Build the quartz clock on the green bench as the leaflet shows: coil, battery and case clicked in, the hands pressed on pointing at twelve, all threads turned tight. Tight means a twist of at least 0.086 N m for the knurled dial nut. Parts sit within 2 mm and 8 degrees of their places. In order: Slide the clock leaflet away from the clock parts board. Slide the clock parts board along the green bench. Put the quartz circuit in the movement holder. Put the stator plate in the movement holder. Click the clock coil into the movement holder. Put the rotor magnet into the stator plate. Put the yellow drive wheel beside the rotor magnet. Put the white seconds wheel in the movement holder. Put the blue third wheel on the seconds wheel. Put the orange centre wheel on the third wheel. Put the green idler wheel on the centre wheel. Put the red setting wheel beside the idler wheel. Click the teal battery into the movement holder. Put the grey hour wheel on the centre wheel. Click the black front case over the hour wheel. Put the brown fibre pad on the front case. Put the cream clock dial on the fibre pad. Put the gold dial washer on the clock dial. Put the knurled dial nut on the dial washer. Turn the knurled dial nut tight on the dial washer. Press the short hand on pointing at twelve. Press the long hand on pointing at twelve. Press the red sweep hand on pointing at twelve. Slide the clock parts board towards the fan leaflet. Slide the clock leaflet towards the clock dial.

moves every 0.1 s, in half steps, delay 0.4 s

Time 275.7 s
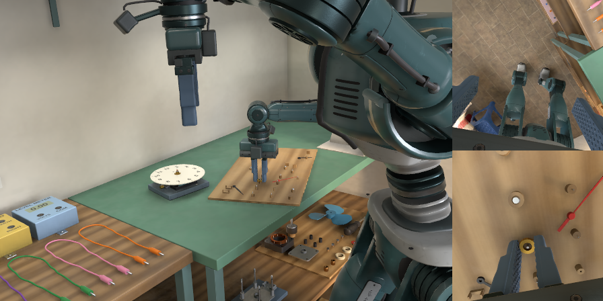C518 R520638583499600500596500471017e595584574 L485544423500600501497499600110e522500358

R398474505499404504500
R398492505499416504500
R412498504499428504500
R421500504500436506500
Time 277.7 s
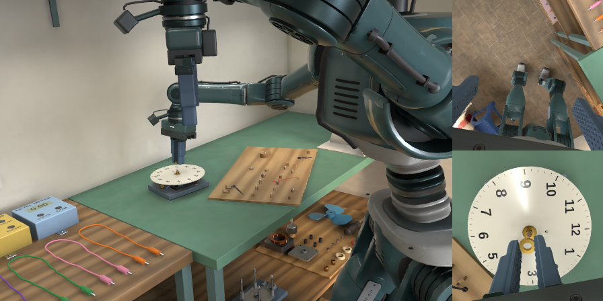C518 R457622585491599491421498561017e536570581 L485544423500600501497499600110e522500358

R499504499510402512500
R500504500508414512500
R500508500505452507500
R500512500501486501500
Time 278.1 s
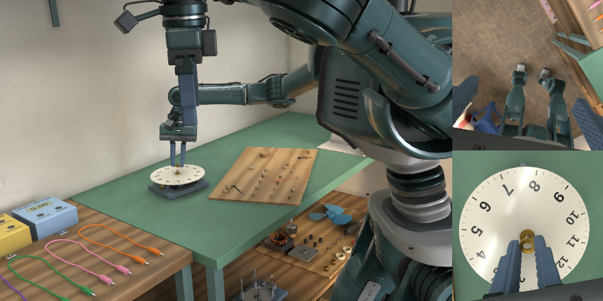C518 R456625585489599490401488491017e537569582 L485544423500600501497499600110e522500358

R500514500500498500500
R500510500
hold
hold
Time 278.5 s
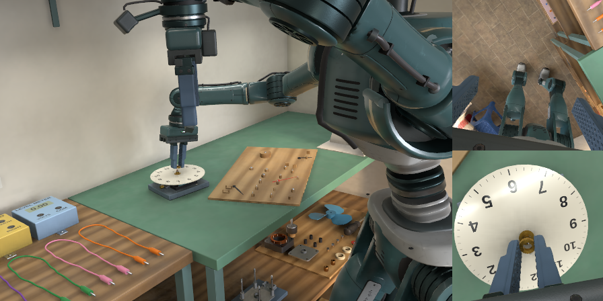C518 R456626585487598489423483438017e538568582 L485544423500600501497499600110e522500358

R500502500
R499504501
R499504501
R500502500
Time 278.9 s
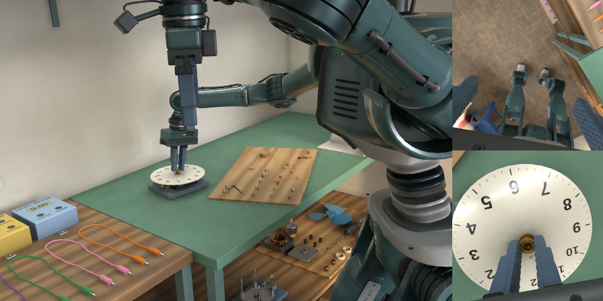C518 R456628585487598488424483437017e538569582 L485544423500600501497499600110e522500358

R500502500
hold
R499500499
hold
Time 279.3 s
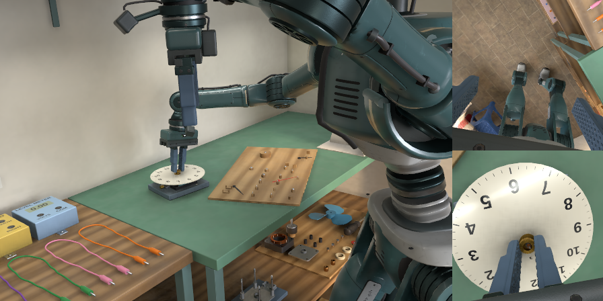C518 R456629585487598488424483437017e537569582 L485544423500600501497499600110e522500358

R499502499
R499502499501500499500
R500502500505500491500
R501502501511500485500
R500500500513500485500
R500500500513500485500
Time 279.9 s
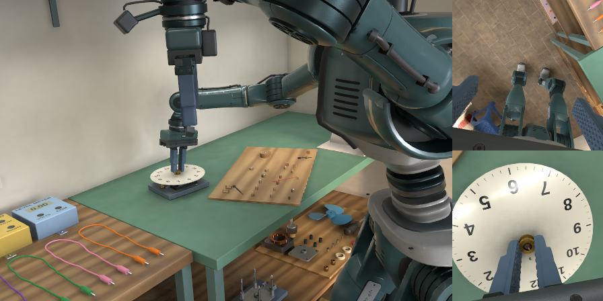C518 R456629585487598488424483437017e537569581 L485544423500600501497499600110e522500358

R500500500508500491500
hold
hold
R500502500
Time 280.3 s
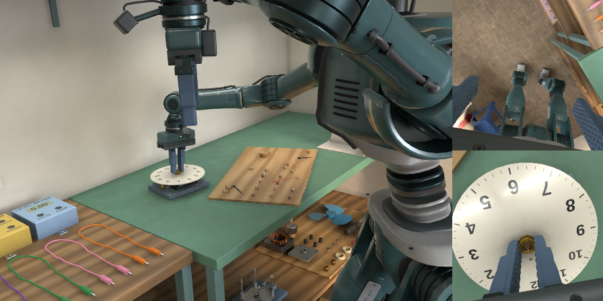C518 R456629585495600495423493436017e533569579 L485544423500600501497499600110e522500358

R500504500
R500506500
R500504500500506500500
R500506500500544500500
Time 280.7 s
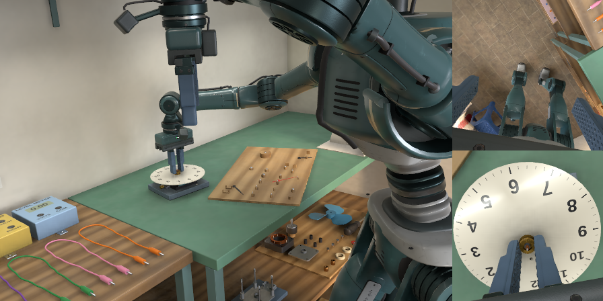C518 R456629585499600499423499436017e531569578 L485544423500600501497499600110e522500358

R500506500499586499500
R500506500499606499500
R500506500500610500500
R500506500500610500500
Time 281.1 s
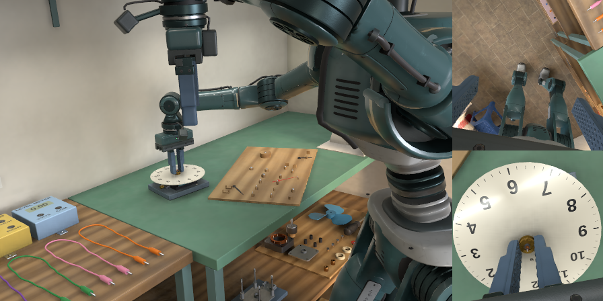C518 R456629585499600499419498441017e531569578 L486544423500600501497499600110e522500358

R500506500500610500500
R500506500500610500500
R500506500500610500500
R500506500500610500500
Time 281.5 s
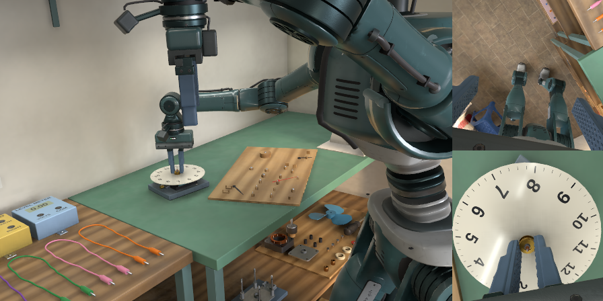C518 R456629585499600499401499515017e531571577 L486544423500600501497499600110e522500358

R500506500500610500500e497508494
R500506500500610500500
R500506500500610500500
R500506500500610500500
